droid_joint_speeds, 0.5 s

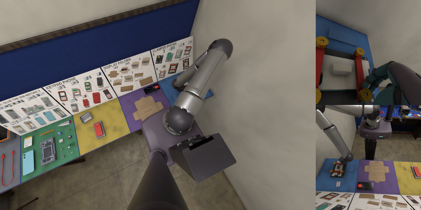R joints 56 75 25 111 73 -63 -4, 293 -279 55, -2 -3 -100, -48 -88 4, 24, tips 15 27 124, 24 67 126, 7 65 125, -10 40 66, -21 39 60. Torso joints 875. Base. Camera -6 130 932, 33 -14 -93, -39 -92 0

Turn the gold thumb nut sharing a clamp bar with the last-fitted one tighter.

[0.01, 0.01, 0.02, -0.04, 0.08, -0.01, 0.01, 0.98, 0.005, 0.032, -0.014, -0.002, -0.013, -0.006, -0.002, -0.010, -0.008, 0.000, 0.001, -0.005, 0.000, 0.001, -0.005, 0.000, 0.000, 0.000, 0.000]
